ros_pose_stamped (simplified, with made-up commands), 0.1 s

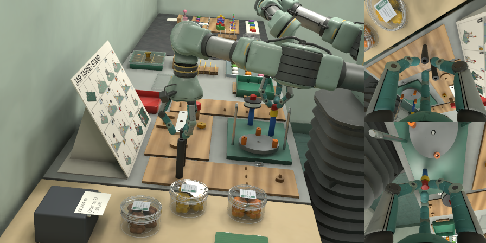R 334 -136 905, 0 0 -100, 67 -74 0, 18, tips 0 -17 145, 15 7 144, -16 7 143. L 626 169 925, 0 0 -100, 100 -5 0, 28, tips 0 22 146, 19 -11 146, -19 -11 146. Base. Camera 652 1430 1462, -2 -93 -38, -100 0 6
right_pose: {position: {x: 0.3341, y: -0.1364, z: 0.9054}, orientation: {x: 0.933, y: 0.359, z: 0.000, w: 0.000}}
right_gripper: {position: 0.0178}
right_thumb: {thumb_x: 0.0000, thumb_y: -0.0166, thumb_z: 0.1450}
right_index: {index_x: 0.0147, index_y: 0.0073, index_z: 0.1445}
right_middle: {middle_x: -0.0160, middle_y: 0.0074, middle_z: 0.1432}
left_pose: {position: {x: 0.6264, y: 0.1686, z: 0.9247}, orientation: {x: -0.724, y: -0.690, z: 0.000, w: 0.001}}
left_gripper: {position: 0.0276}
left_thumb: {thumb_x: 0.0000, thumb_y: 0.0218, thumb_z: 0.1460}
left_index: {index_x: 0.0188, index_y: -0.0107, index_z: 0.1464}
left_middle: {middle_x: -0.0192, middle_y: -0.0106, middle_z: 0.1463}
base: {forward: 0.0000, left: 0.0000, turn_left: 0.000}

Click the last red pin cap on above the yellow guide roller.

right_pose: {position: {x: 0.3398, y: -0.1369, z: 0.9235}, orientation: {x: 0.951, y: 0.309, z: 0.000, w: 0.000}}
right_gripper: {position: 0.0169}
right_thumb: {thumb_x: 0.0000, thumb_y: -0.0174, thumb_z: 0.1449}
right_index: {index_x: 0.0153, index_y: 0.0077, index_z: 0.1443}
right_middle: {middle_x: -0.0155, middle_y: 0.0075, middle_z: 0.1430}
left_pose: {position: {x: 0.6263, y: 0.1684, z: 0.9245}, orientation: {x: -0.724, y: -0.690, z: 0.000, w: 0.001}}
left_gripper: {position: 0.0277}
left_thumb: {thumb_x: 0.0000, thumb_y: 0.0219, thumb_z: 0.1460}
left_index: {index_x: 0.0190, index_y: -0.0107, index_z: 0.1464}
left_middle: {middle_x: -0.0193, middle_y: -0.0106, middle_z: 0.1463}
base: {forward: 0.0000, left: -0.0001, turn_left: 0.000}
